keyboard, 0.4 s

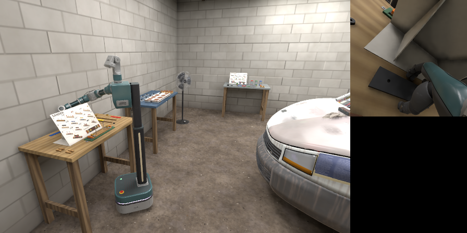R -1040 753 1760, -2 100 -6, 89 -1 -46, 64, tips 15 7 124, 24 86 125, 7 86 126, -10 40 66, -21 39 60. Base. Camera 768, 0 33 94, 100 0 0

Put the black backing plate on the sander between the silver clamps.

> x11 thumb 0 6 0 index 0 -5 0 middle 0 -5 0
